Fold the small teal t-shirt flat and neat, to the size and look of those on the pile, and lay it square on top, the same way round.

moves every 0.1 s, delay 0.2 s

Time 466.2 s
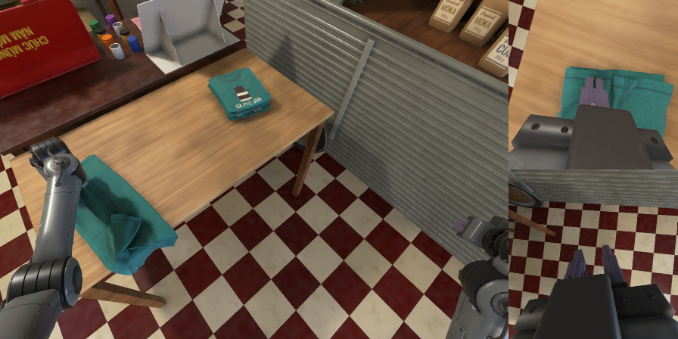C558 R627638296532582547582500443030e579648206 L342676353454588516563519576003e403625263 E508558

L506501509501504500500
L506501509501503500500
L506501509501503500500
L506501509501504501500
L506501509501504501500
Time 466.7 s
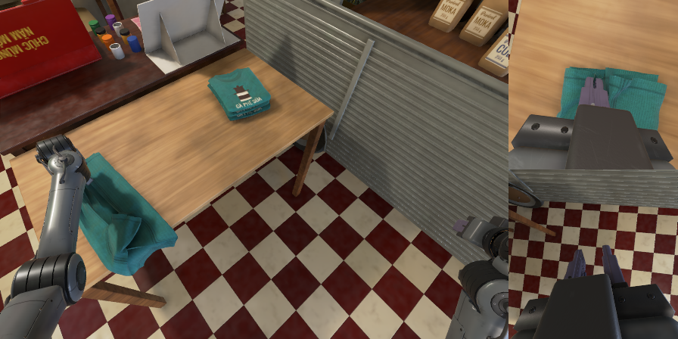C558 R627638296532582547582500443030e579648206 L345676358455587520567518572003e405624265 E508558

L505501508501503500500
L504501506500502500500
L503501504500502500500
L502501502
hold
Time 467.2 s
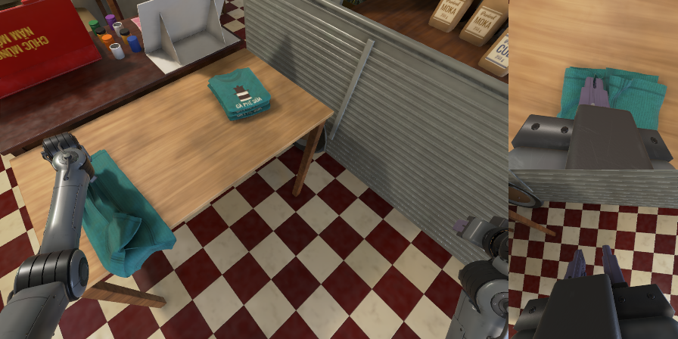C558 R627638296532582547582500443030e579648206 L347676362455587523571518568003e406623267 E508558

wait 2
L500499500
L501496500500500500510
L501496501
L501497502500500500521
L502497502
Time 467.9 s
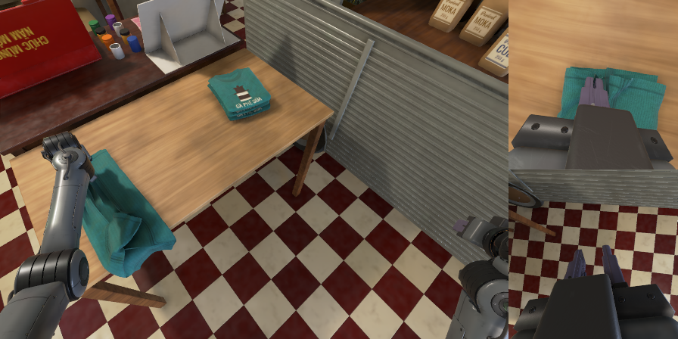C558 R627638296532582547582500443030e579648206 L347675362456587523571518568003e406623267 E508558

L502497502501500500527
L502497502
L502498502
L502498502
L503498502
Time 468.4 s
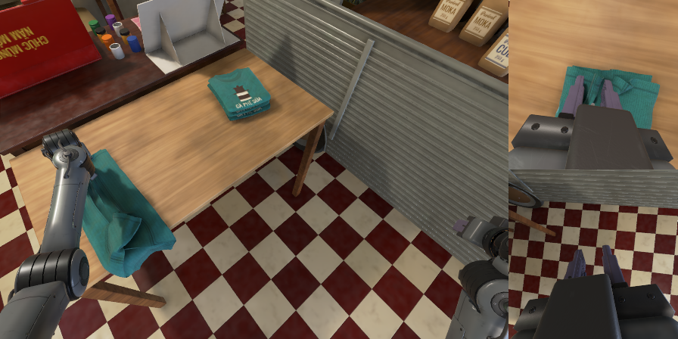C558 R627638296532582547582500443030e579648206 L348673363456586524571518568030e406623267 E508558

L503497502
L504496502500501499500
L506494502
L507492502501501499500
L508489501502501499500
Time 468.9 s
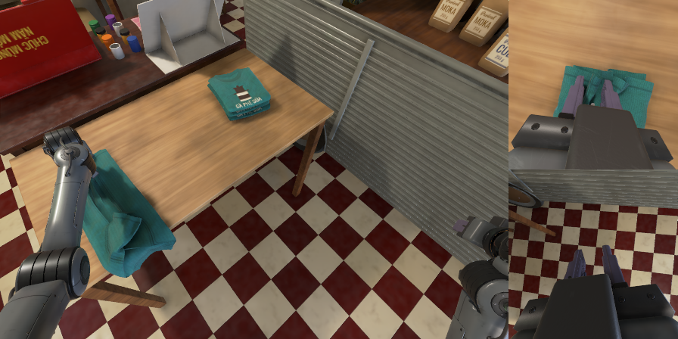C558 R627638296533582547582500443030e579648206 L350672364457587524572517568030e407622268 E508558

L509487498502501499500
L508487496502501499500
L507486494502501499500
L507486492
L506487489502499500500
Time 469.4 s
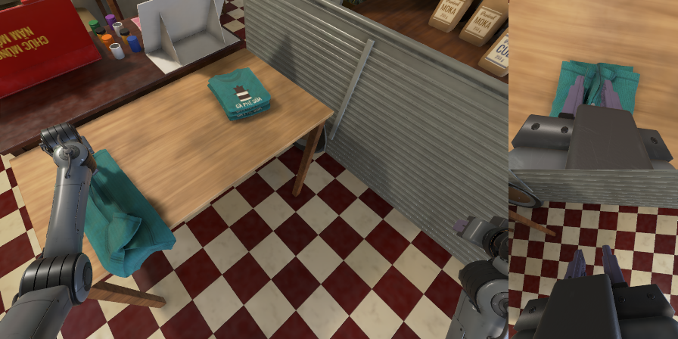C558 R627638296532582547582500443030e579648206 L355665363459587528573513567030e407626264 E508558

L503487485502498501500
L500488481502497501500
L497488477502497500500
L495488473502497500500
L492488468502498501500
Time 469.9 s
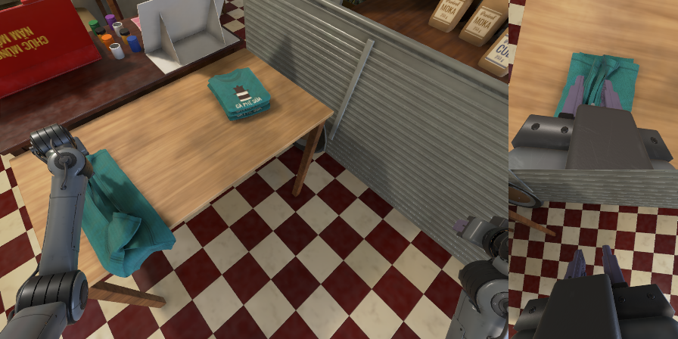C558 R627638296532582547582500443030e578648206 L357657355457585530571511569030e403632255 E508558

L491488464502498501500
L489488460502497500500
L486489458502497500500
L484489454502497500500
L482490450502497501500
